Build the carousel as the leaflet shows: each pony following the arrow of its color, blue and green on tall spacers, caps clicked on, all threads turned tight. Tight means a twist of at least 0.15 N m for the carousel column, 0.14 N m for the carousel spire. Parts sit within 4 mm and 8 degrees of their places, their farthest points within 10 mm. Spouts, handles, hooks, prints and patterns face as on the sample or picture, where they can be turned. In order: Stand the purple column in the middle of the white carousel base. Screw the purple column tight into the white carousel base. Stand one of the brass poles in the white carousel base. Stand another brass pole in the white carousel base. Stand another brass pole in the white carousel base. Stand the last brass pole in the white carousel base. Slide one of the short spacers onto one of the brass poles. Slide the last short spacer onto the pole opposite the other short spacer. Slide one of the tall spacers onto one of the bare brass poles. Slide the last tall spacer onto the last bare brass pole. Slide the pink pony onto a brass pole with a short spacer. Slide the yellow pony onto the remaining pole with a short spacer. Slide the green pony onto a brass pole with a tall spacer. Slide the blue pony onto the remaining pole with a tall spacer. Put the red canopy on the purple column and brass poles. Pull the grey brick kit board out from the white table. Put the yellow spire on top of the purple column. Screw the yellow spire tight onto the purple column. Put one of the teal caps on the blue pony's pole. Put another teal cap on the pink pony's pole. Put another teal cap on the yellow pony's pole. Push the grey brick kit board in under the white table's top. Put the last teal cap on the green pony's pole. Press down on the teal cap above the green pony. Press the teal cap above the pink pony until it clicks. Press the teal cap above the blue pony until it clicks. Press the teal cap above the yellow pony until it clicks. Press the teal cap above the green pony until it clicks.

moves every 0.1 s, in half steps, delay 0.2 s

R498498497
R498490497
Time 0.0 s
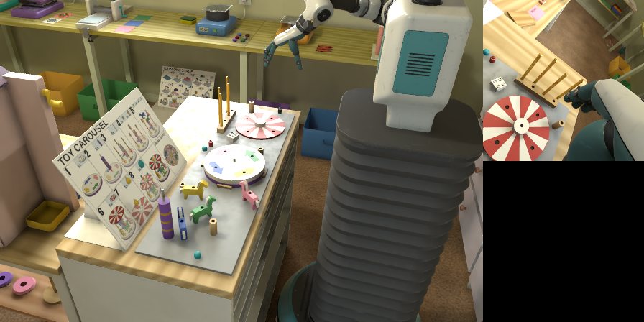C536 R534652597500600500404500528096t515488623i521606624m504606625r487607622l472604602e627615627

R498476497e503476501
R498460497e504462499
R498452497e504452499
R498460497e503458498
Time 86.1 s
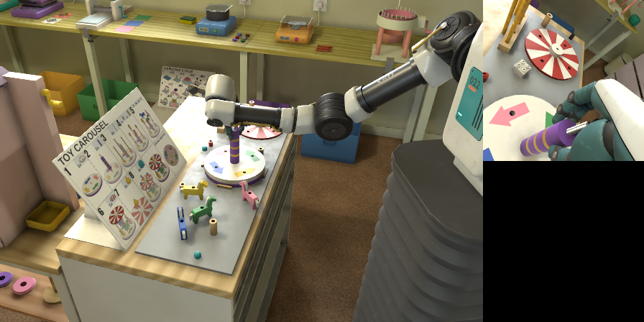C536 R493682534500600500548500588022t513527624i525563625m506565625r489543556l478542551e557641487

R505502497499518498500t505531489m500484494
R505502497500512500500
hold
hold
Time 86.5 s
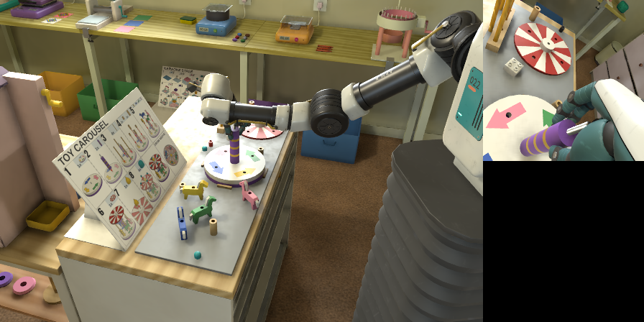C536 R493682534500600500559500580022t513527624i525563625m506565625r489543556l478542551e554638486

R505504497499504498500t507531488i496486495
R503504498499508498500
R505504497500512500500
R505502497500510500500
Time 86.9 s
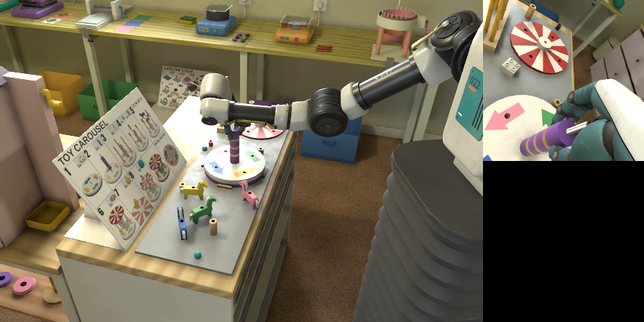C536 R493682534500600500562500579022t513527624i524564625m507565625r489543556l478542551e553636486

R505502497500506500500
hold
hold
R505504497499508498500
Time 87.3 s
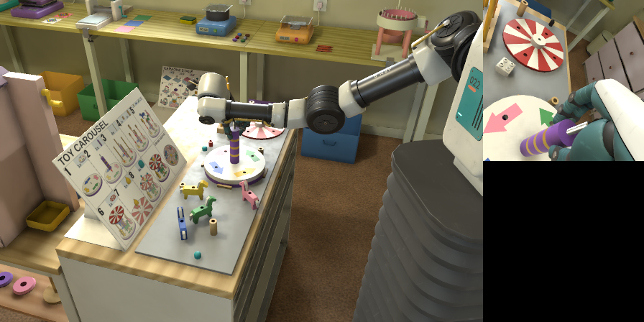C536 R493682534500600500566500575022t513527624i524564625m507565625r489543556l478542551e552635486

R505502497499516498500t508531488
R505504497500520500500
R505504497500520500500
hold
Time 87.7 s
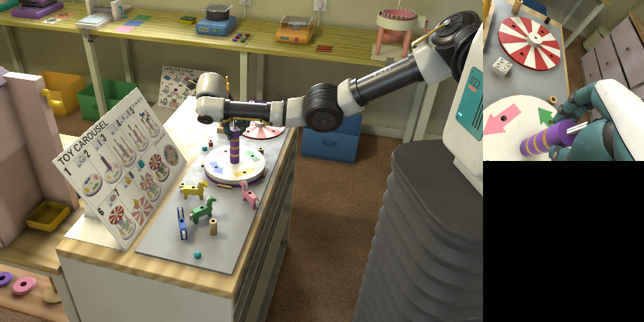C536 R493682534500600500571500570022t513527624i524564625m507565625r489543556l478542551e549632485

hold
hold
R505504497498510501500
R505502497498518501500
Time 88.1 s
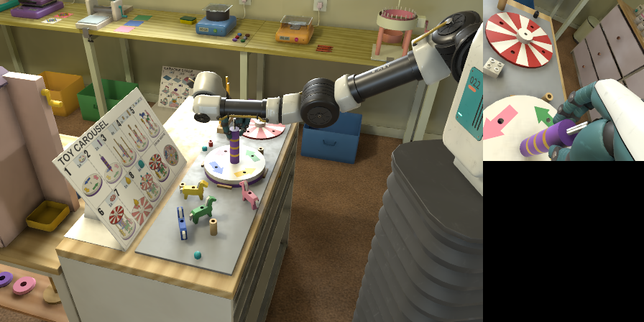C536 R493682534500600500576499565022t513527624i524564625m507565625r489543556l478542551e547630485

R505504497500520500500
R505504497500518500500
R505502497500512500500t510531488
hold
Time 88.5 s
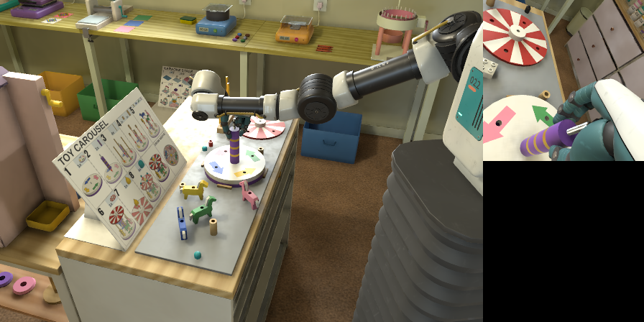C536 R493682534500600500582500557022t512527624i524564625m507565625r489543556l478542551e544625485

hold
Rt509524493i498489497m499487495
Rt503508498i499496499m500495498
Rt500499500i500501500m500501500
Rt500497500i500503500m500503500
Rt500496500i500505500m500505500
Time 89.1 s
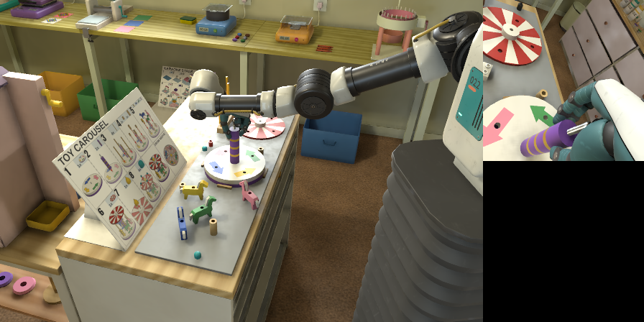C536 R493682534500600500584500554024t511526624i524564625m507566625r489543556l478542551e543624485

Rt502494500i500508500m500507500r500499502l501498502
Rt503496500i500506500m499504500r500498506l501497504
Rt503499500i500503500r500499504l500499504
R506496498500496500500r500499503l500499503
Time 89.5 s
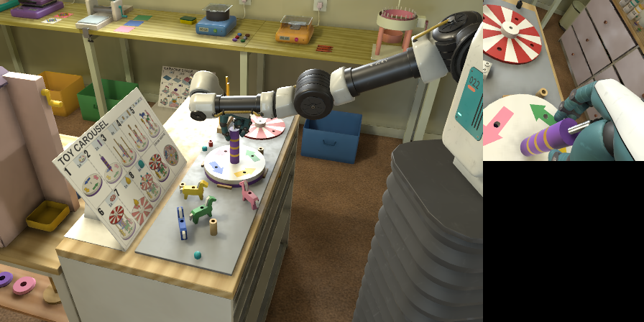C536 R493683534500600500584500554037t513520624i524572625m507573626r490541558l478540553e543624485

R504496499500478500500t501501500r500500502
R503496498500458500500l501500502
R503494498500438500500r500500502l501500502
R503494498500422500500r500500502
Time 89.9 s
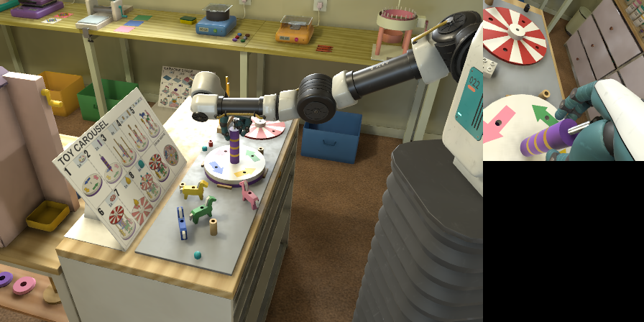C536 R493683534500600500575500566037t514521624i524573625m506573626r490541562l478539556e548631485

R502494499500412500500r500500502l500500502
R502496499500402500500r500500502
R502494499501392502500r500500502l500500502
R502494499501388502500
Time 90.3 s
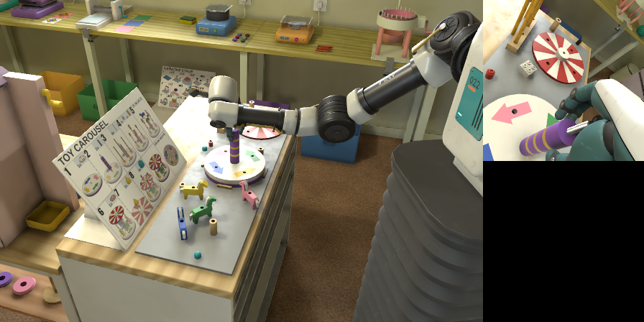C536 R493683534501600500522500597037t514521624i524573625m506573626r490541565l478539558e565646489

R501494497500386500500
R501494497498384501500
R501494497498386501500
R501494497498386501500
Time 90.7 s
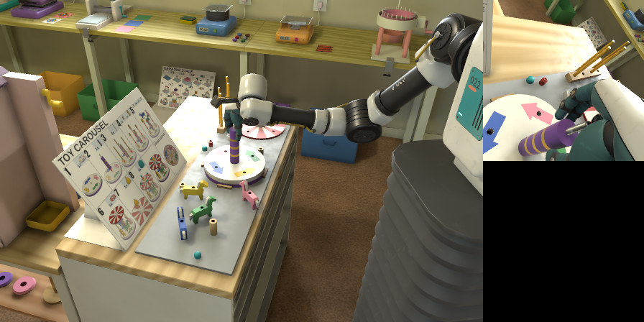C536 R493682534501600501444500583037t514521624i524573625m506573626r490541566l478539560e585651504

R499494496498390501500
R498492497498404501500
R499492498498424501500
R499494498498456501500
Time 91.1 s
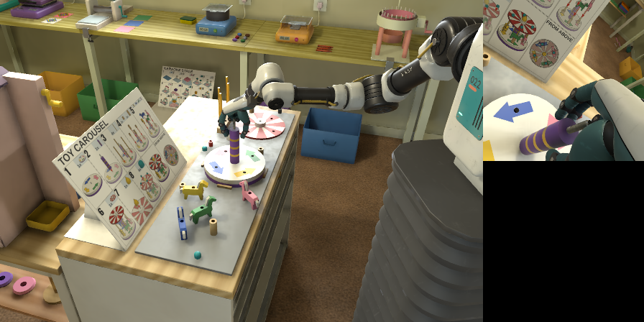C536 R493682534501600501402500519037t514521624i524573625m506573626r490541566l478539560e597639524

hold
R500496500
hold
Rt501504500i500496500m500494499
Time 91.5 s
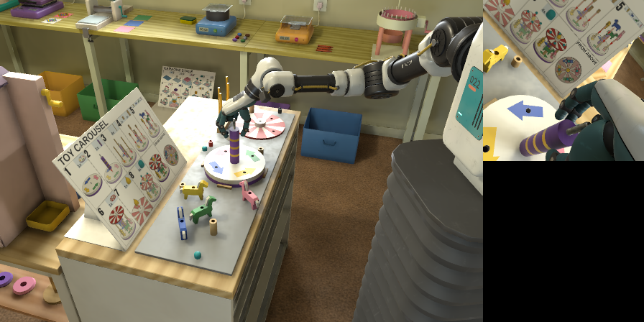C536 R493682534500600500400500500037t514521624i524573625m506573626r490541566l478539560e597634527

hold
R500496500500504500500t500504500i500496500m500495500
R498496501500522500500t500503500i500496500m500496500
R499498498500546500500t500503500m500496500
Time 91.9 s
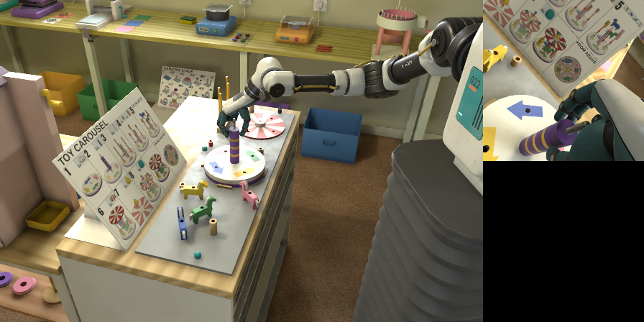C536 R493682534500600500400500501028t515525624i524569625m506567625r490541566l478539560e597634527

R501498497500574500500t500499500i500496500m500495500
R501498497500596500500i500501500m500498500
R501498497500606500500t501505499i499499500l501500499
R501498497502610499500t501509498i499498499m500498498r500500497l501500497
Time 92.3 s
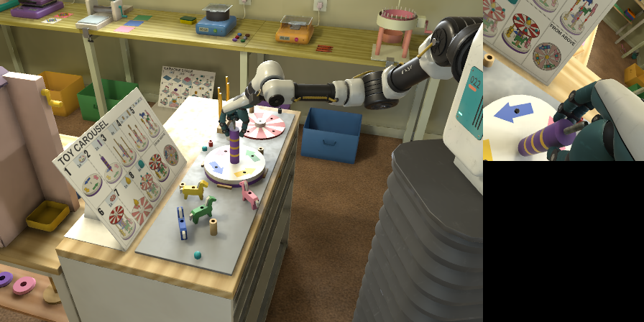C536 R492682534500600500412500547027t514524624i524566625m506564626r490541566l478539560e594643518

R501498497502610499500m500498499
R501498497502608499500t503508499r500500497
R501498497502588499500r500500497l501500498
R498496497502564499500t506507499i500498500m500498499l501501498
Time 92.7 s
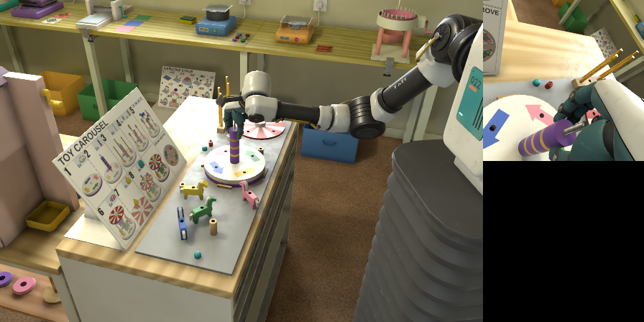C536 R493682535500600499470500596024t511526624i523566625m506564625r490541563l479539557e579651498

R499496498502536499500r500500497l500501498
Rt506507499r500500497l500500498
R502496499500502500500m500496499l500500498
hold
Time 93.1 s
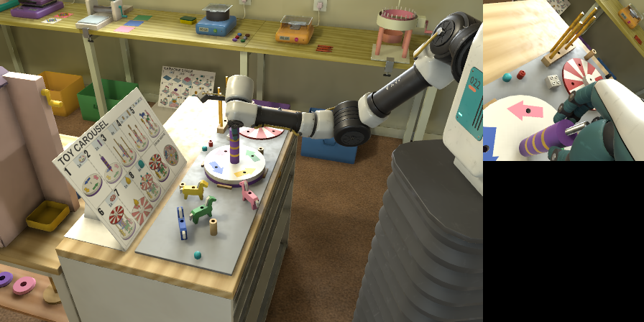C536 R493682534500600500499500600025t514525624i524566625m506565625r490541560l479540554e571649492

Rt504510498i499497499m500495498r500501499l500501499
Rt504520495i499492498m499490496
R502498499500502500500t505530490i498487496m499485494r500502499
R502498499500512500500t505531489i498487496m499485494r500501499l500501499
R502500499500522500500t506531488i498486495m500485493r500501498
R502500499500526500500l500501499
